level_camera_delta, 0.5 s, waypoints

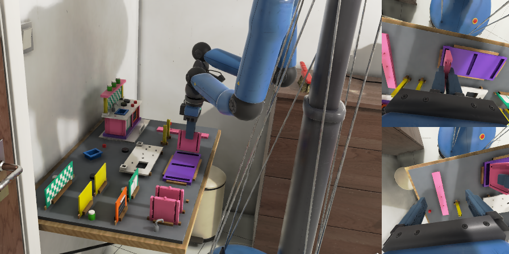R 69 620 1631, 0 100 0, -20 0 -98, 94. L 43 670 1462, -4 100 0, -18 -1 -98, 11. Base. Camera 1536, 3 40 92, 100 -7 0

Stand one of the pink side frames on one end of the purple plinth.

R500500499 L500508499500500500489 B500500500
